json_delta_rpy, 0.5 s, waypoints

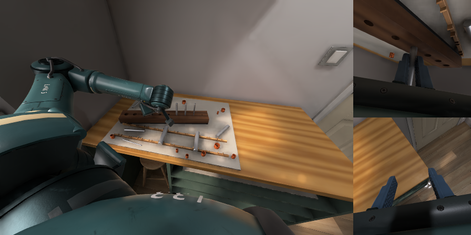R 471 -351 233, 64 -1 -77, 0 -100 1, 60. L 387 391 72, 29 64 -71, -91 40 -1, 13. Base. Head 35 42. Camera 98 47 416, 61 42 -67, 57 -82 0

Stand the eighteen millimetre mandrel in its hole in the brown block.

{"right": {"position": {"x": -0.1, "y": 0.0, "z": 0.0}}, "left": {"position": {"x": 0.0, "y": -0.2, "z": -7.1}, "rotation": {"roll": 0.5, "pitch": 0.2, "yaw": 0.1}, "grip": 0.00}}
